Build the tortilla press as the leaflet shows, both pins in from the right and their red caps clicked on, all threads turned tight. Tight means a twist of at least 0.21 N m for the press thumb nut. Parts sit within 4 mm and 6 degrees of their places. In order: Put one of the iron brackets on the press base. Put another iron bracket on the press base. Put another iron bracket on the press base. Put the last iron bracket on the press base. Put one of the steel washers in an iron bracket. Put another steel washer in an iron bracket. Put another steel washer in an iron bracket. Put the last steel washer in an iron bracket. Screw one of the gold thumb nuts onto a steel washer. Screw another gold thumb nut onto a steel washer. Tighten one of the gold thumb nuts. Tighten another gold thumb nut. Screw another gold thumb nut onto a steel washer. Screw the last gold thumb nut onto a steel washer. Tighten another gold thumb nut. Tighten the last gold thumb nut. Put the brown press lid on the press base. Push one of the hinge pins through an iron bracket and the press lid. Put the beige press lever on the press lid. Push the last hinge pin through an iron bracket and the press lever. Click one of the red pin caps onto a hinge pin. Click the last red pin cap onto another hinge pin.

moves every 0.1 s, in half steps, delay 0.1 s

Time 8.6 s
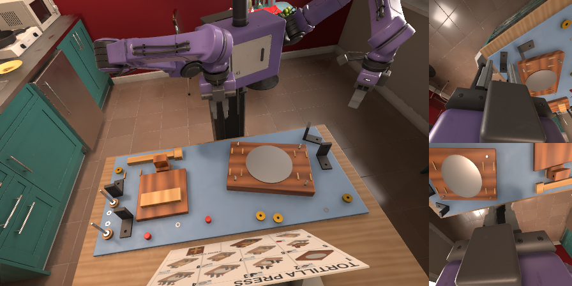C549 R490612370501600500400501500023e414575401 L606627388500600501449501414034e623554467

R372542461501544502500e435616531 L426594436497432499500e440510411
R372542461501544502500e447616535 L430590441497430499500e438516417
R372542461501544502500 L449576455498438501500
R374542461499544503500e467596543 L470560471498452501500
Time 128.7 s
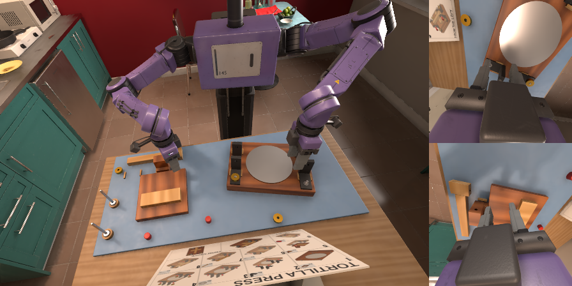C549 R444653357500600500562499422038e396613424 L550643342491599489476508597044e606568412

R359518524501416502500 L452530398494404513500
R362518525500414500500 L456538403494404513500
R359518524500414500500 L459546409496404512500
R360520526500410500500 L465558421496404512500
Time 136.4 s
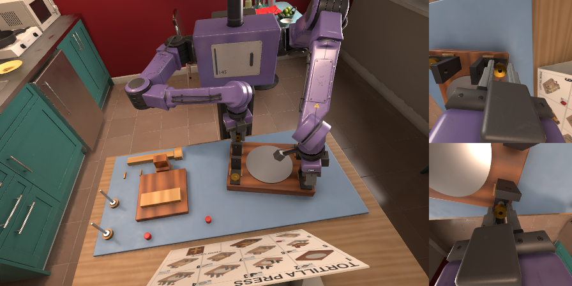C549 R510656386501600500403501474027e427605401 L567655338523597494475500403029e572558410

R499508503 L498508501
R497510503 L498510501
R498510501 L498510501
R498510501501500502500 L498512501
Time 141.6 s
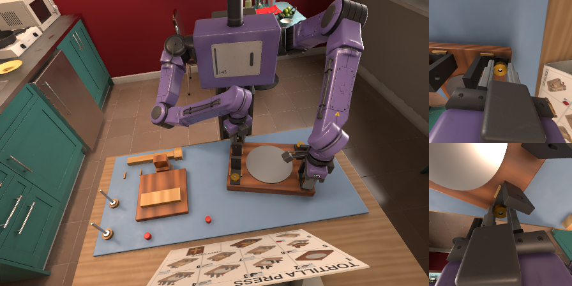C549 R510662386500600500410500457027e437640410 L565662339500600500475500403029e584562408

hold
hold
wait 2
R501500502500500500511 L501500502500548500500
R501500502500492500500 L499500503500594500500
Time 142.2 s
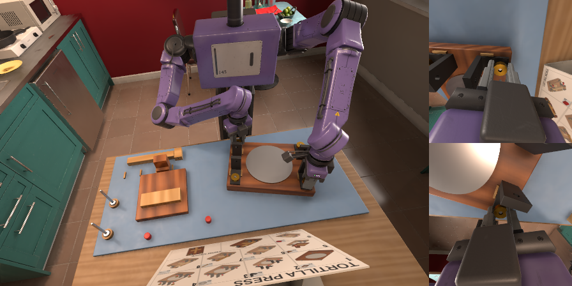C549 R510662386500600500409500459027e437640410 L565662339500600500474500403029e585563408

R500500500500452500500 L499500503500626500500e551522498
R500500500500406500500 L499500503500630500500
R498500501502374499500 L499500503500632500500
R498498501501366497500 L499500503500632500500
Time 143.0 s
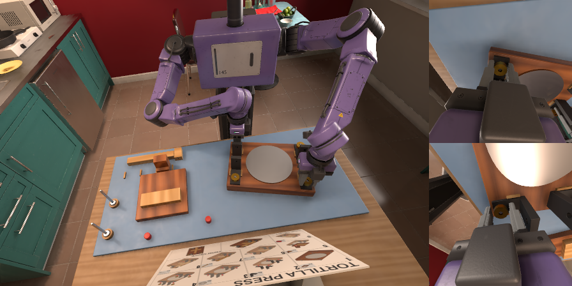C549 R510662386500600500511500401038e432631406 L565662339500600499406500533029e601572407

R498498501499366498500 L501500502500632500500e532536499
R498498501501366497500 L501500502500632500500
R501500502501366497500 L501500502500630500500
R501498502500366500500 L501500502500630500500e523534498
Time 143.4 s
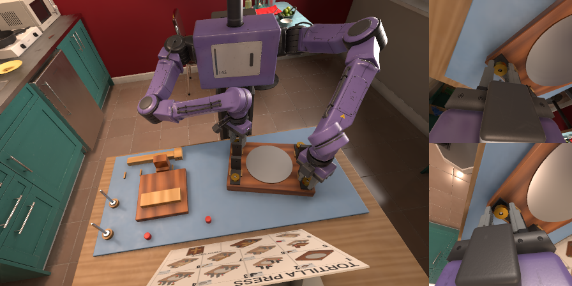C549 R510662386500600500577500436038e430625404 L565662339500600500453500589029e605577407

R501500502499368498500 L501500502500630500500
R500498500499368498500 L501500502500632500500
R500500500499366498500 L501500502500632500500e514532497
R500498500500366500500 L501500502500632500500
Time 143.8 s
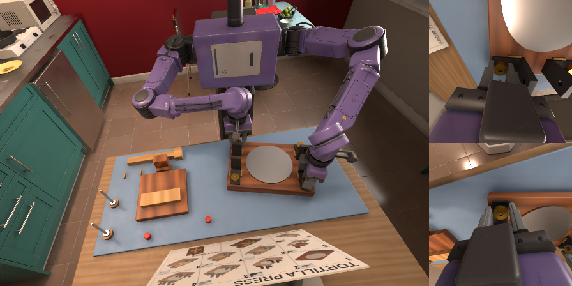C549 R510662386500600501596500528038e428614402 L565662339500600500546500589029e609584406

R501498502500366500500 L501500502500630500500
R501498502502366499500e499466496 L501500502500630500500e510530498
R500500500501366497500 L501500502500632500500
R500500500501366497500 L500500500500632500500
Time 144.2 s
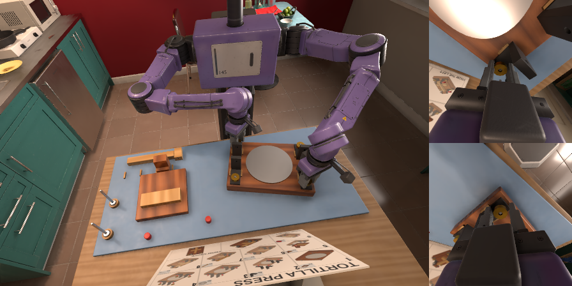C549 R510662386500600501550500587038e428609401 L565662339500600500594500534029e611588406

R500498500499366498500 L500500500500632500500e506528498
R501498502499366498500 L500500500500630500500
R500500500500366500500e504470499 L500500500500630500500
R500500500500374500500 L500500500500624500500
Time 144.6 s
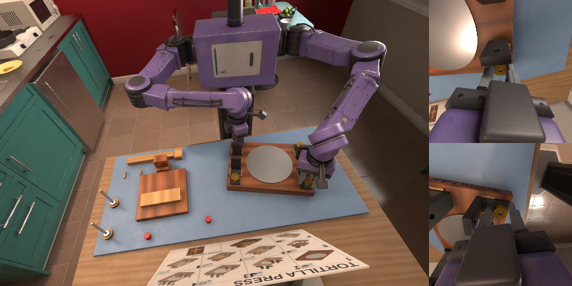C549 R510662386500600501465499594038e428602401 L565662339500600500588500452029e612593406

R500500500500416500500 L500500500500584500500
R500498500500460500462 L500500500500540500500
hold
hold
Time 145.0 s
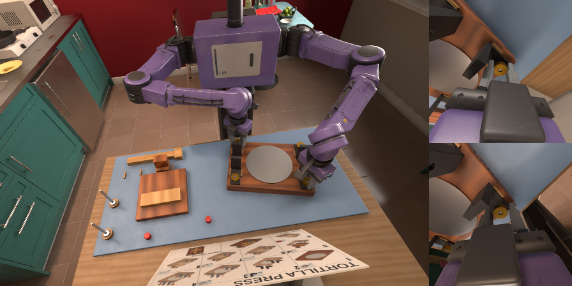C549 R510662386500600500419499558029e428598401 L565662339500600500546500411029e613596406

hold
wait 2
R498500501500550500500 L500500500500500500510
R498500501500598500500e497526499 L500500500500492500500
R498500501500630500500 L500500500500450500500e501492502
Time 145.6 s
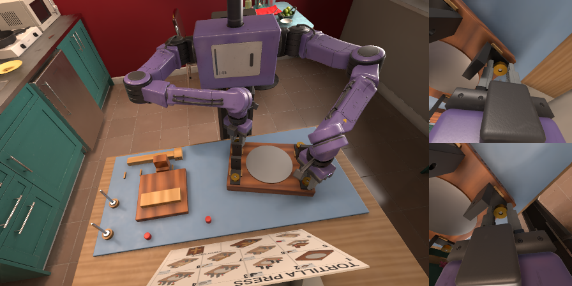C549 R510662386500600500423499564029e428599401 L565662339500600500546500411039e613596406

R498500501500634500500 L498500501499404498500
R499500503500634500500 L499498503499374498500e496480500
R499500503501634502500 L499498503500366500500
R499500503501634502500 L499498503500364500500
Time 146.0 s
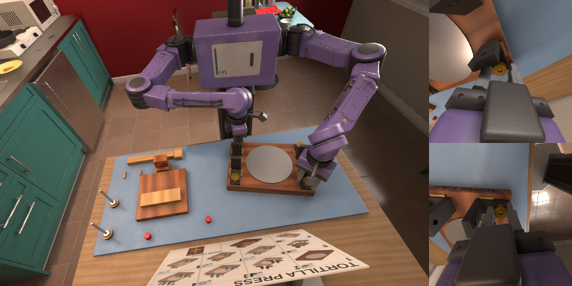C549 R510662386500600500498500600029e427605401 L565662339501600500583500444039e612594406

R499500503501634502500e501540504 L498498501500364500500e491474499
R499500503500634500500 L498498501500364500500
R499500503500634500500 L498500501500364500500
R499500503501634502500 L498498501500364500500e489472500
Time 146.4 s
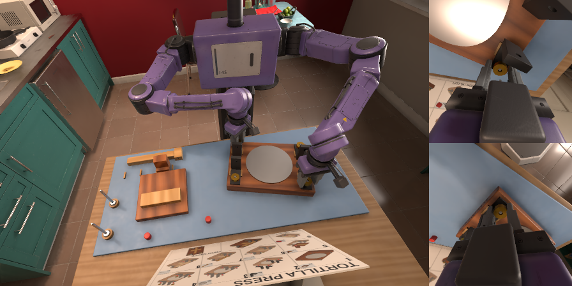C549 R510662385500600500582499557029e428614402 L565662339500600501592500539039e610587406

R499500503501634502500 L499498503500364500500
R500500504501634502500 L501498502500364500500
R500500504501634502500e510544509 L501500502500364500500e483470500
R500500504501634502500 L498498501500364500500
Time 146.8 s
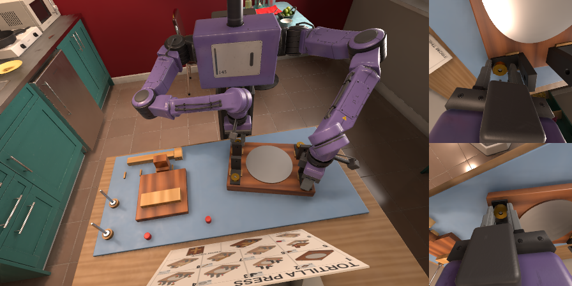C549 R510662385500600500597500474029e429621403 L565662339499600500528500596039e608581406

R500500504501634502500 L498498501500364500500e481472501
R500500504500634500500 L500498500500364500500
R501500504500634500500 L501500502502364499500
R501500504502634499500 L501498502500364500500e470466501
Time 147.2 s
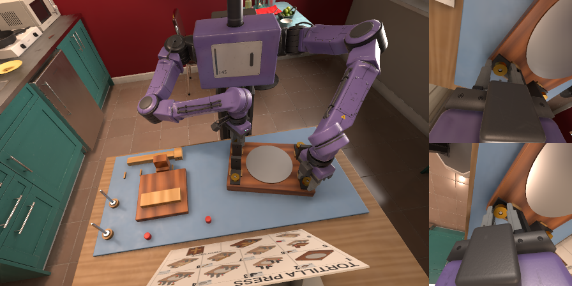C549 R510662386500600500542500409029e431628405 L565662339499600500443500582039e603576406

R501500502500634500500 L498498501500364500500
R501500502500634500500 L501498502500364500500e468470501
R501500502500634500500 L500498500500364500500
R501500502500634500500 L500498500500364500500
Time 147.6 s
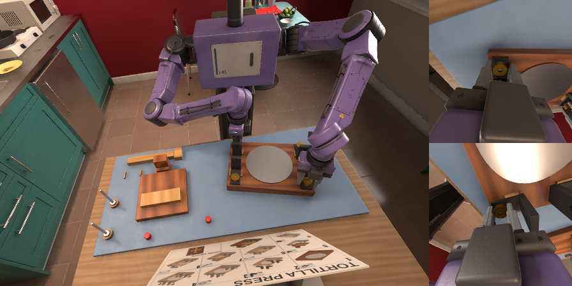C549 R510662386499600500458500409029e434635408 L565662339500600500400500508039e597569407

R501500502500626500500 L498498501500364500500e460474502
R501500502500586500500 L498498501500364500500
R501500502500540500500 L499500503500366500500
L500500500500366500500
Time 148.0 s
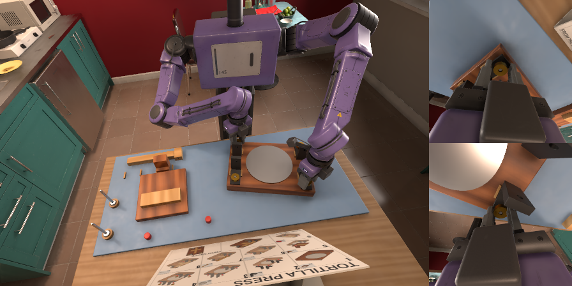C549 R510662386500600501409500458029e436639409 L565662339500600500431500428039e589564407

L500500500500372500500e456484502
L502498499500412500500
L501498502500460500461
L501500502
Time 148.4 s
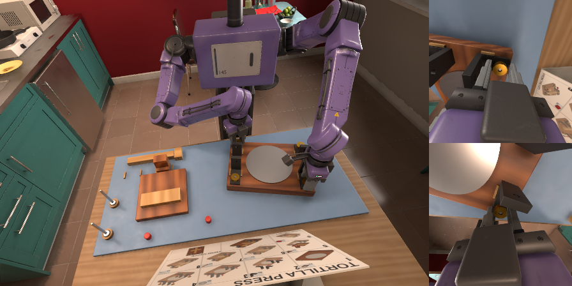C549 R510662386500600501409500459029e436639409 L565662338500600500494500400039e583562408

hold
hold
hold
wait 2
R500500500500500500510 L498500501500550500500
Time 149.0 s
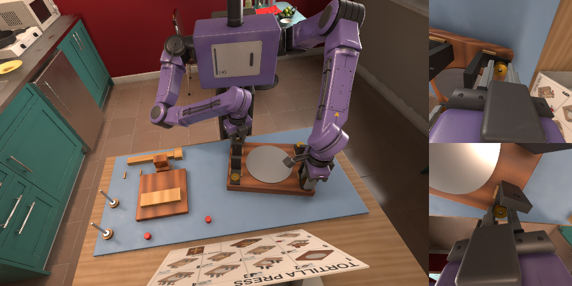C549 R510662386500600501409500459029e436639409 L565662339500600500495500400029e583562408

R500500500500492500500 L498500501500598500500
R500500500500452500500 L498500501500630500500e551520498
R500500500500406500500 L499500503500636500500
R498500501500376500500 L499500503500638500500
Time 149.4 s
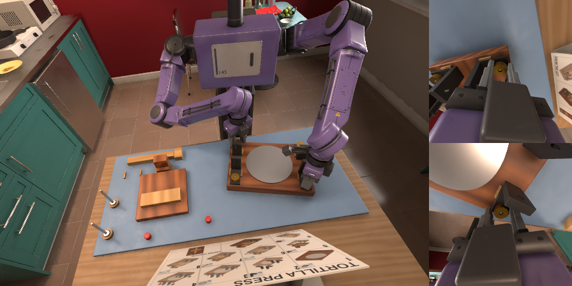C549 R510662386500600501424500435039e435638408 L565662339501600499431500428029e590565407

R498498501499368498500 L499500503501638502500
R498498501499366498500 L499500503501636502500e548532497
R501498502499366498500 L499500503500636500500
R501500502500366500500e488468490 L499500503500636500500
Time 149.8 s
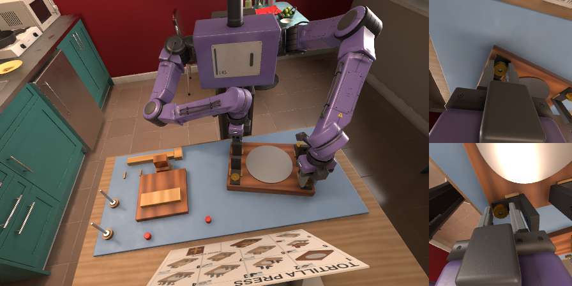C549 R510662386500600500500500400039e432631406 L565662338500600499400500508029e598570407

R501500502500366500500 L499500503502636499500
R500498500502366499500 L501500502502636499500e533538498
R498498501502366499500 L501500502500636500500
R498498501499366498500 L501500502500636500500
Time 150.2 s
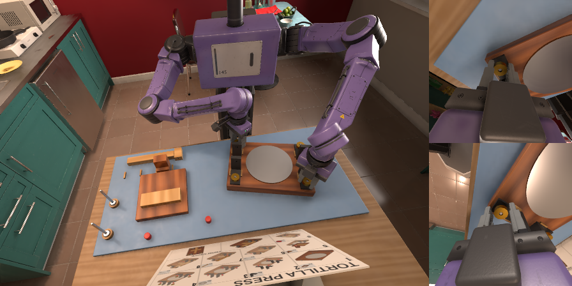C549 R510662386500600501577501436039e430624404 L565662339500600500444500583029e604577406

R501500502499368498500 L501500502500636500500e523534500
R501500502499368498500 L501500502500636500500
R501500502500366500500 L501500502500636500500
R500498500500366500500 L501500502500636500500e516534498
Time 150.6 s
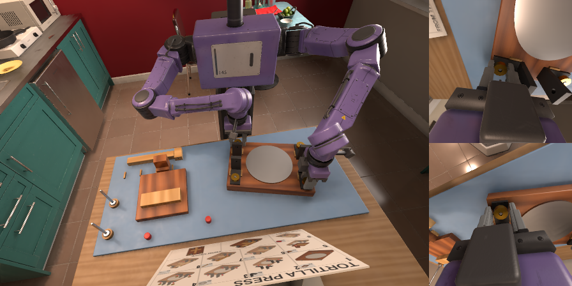C549 R510663386500600500598500517039e428616402 L565662339500600500528500596029e608582406

R500498500502366499500 L501500502500636500500
R500498500501366497500e497468497 L501500502500636500500
R501498502501366497500 L501500502500636500500e513530499
R499500503499366498500 L500500500500636500500
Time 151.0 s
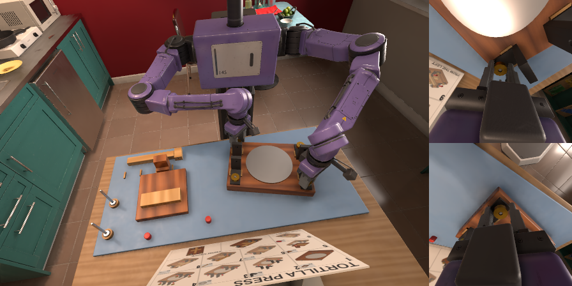C549 R510662386500600501550499587039e428609401 L565662339500600500592500539029e611588406

R501500502499366498500 L500500500500636500500
R500500500500366500500 L500500500500636500500e509530501
R500498500500366500500 L500500500500636500500
R500500500500366500500e504472499 L500500500500636500500
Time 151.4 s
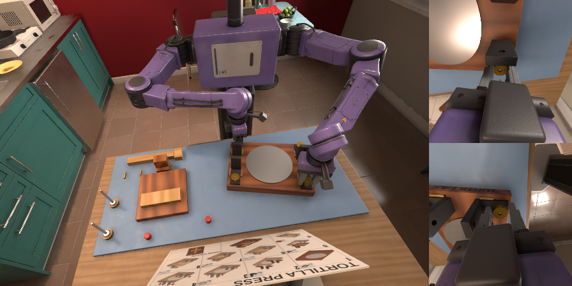C549 R510662386500600501465499594039e428602401 L565662339500600500589500453029e612594406

R500500500501374497500 L500500500500628500500
R500500500502414499500 L500500500500586500500
R498498501500460500461 L500500500500540500500
hold
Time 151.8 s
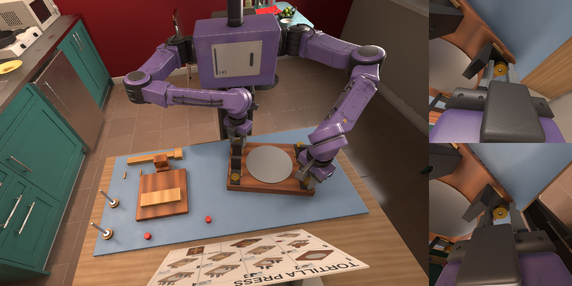C549 R510662386500600501419499558029e428598401 L565662339500600500547500412029e613596406

hold
hold
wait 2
R498500501500550500500 L500500500500500500510
R498500501500598500500 L500500500500492500509
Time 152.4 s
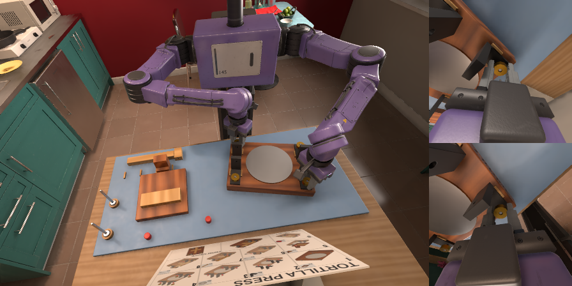C549 R510662386500600501419499559029e428598401 L565662339500600500546500411030e613596406

R498500501500630500500e496536501 L498500501500452500500e501498502
R498500501500636500500 L498500501500406500500
R499500503500636500500 L498498501499376498500
R499500503501634502500 L498498501499368498500e494474500
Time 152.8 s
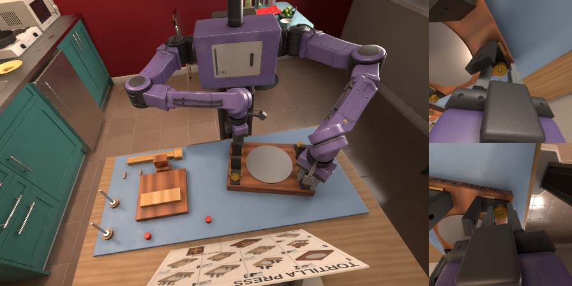C549 R510662386500600500498500600029e427605401 L565662338500600500583500444038e612594406

R499500503501634502500 L499498503500366500500
R499500503501634502500e501540504 L499500503500366500500
R499500503501634502500 L499498503500366500500e491474499
R499500503500634500500 L498498501500366500500
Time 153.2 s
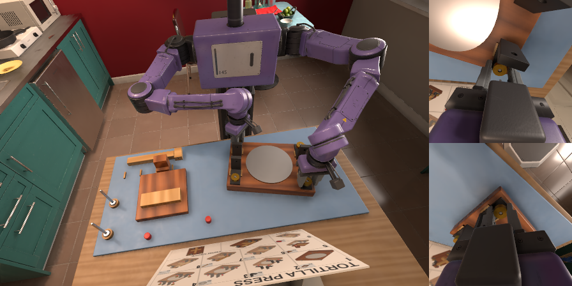C549 R510662386500600500575500566029e428612402 L565662339500600501596500527038e611589406

R499500503500636500500 L498498501500366500500
R499500503500636500500 L500498500500366500500e487472501
R499500503501634502500 L501498502500366500500
R500500504501634502500 L499498503500366500500
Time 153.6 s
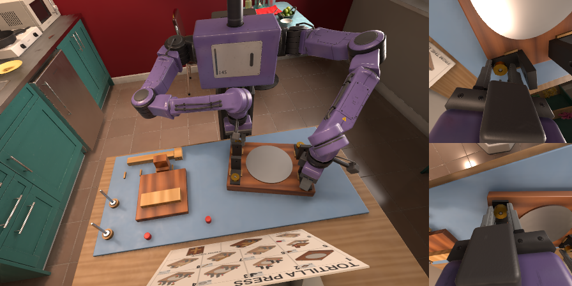C549 R510662386500600500599500485029e428619403 L565662339500600500541500591038e609584406

R500500504501634502500 L498498501500366500500e483470500
R500500504500634500500e513548512 L498498501500366500500
R500500504500634500500 L501500502500366500500
R501500502500634500500 L499498503500366500500
